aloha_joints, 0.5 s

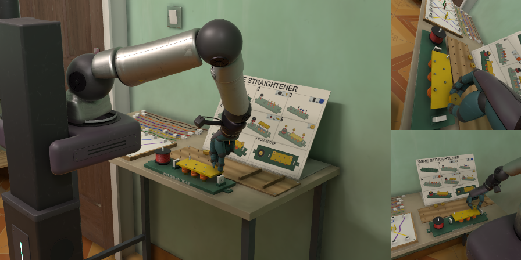R joints 68 73 54 108 141 -25 117, 461 -63 53, -1 0 -100, 51 86 -1, 18, tips 16 32 124, 24 63 125, 6 66 125, -11 43 56, -22 42 51. Torso joints 767. Base. Camera -634 -1068 632, 67 68 -30, 71 -70 0
[1.189, 1.272, 0.948, 1.885, 2.457, -0.430, 2.041, 0.19, 0.016, 0.032, 0.124, 0.024, 0.063, 0.125, 0.006, 0.066, 0.125, -0.011, 0.043, 0.056, -0.022, 0.042, 0.051, 0.767, 0.000, 0.000, 0.000]

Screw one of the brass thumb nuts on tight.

[0.860, 0.951, 0.527, 2.126, 2.744, 0.277, 2.568, 0.03, 0.017, 0.044, 0.120, 0.023, 0.059, 0.124, 0.006, 0.058, 0.122, -0.011, 0.043, 0.056, -0.021, 0.041, 0.052, 0.767, 0.000, 0.000, 0.000]
